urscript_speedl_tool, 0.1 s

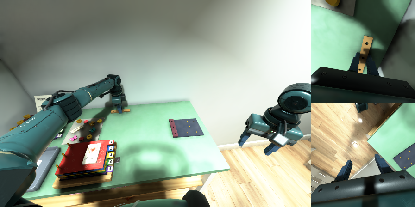R 345 370 233, 0 100 1, -90 0 44, 68. L -227 496 574, 0 100 -2, -15 1 99, 21. Base. Camera 1308, 0 61 79, 100 0 0

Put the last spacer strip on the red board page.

speedl(in_tool([0.000, 0.000, 0.000, 0.00, 0.00, 0.00]), a=5) # right
rq_move(98) # right
speedl(in_tool([0.000, -0.001, -0.070, 0.00, 0.00, 0.00]), a=5) # left
rq_move(235) # left
set_base([0.000, 0.000, 0.00])
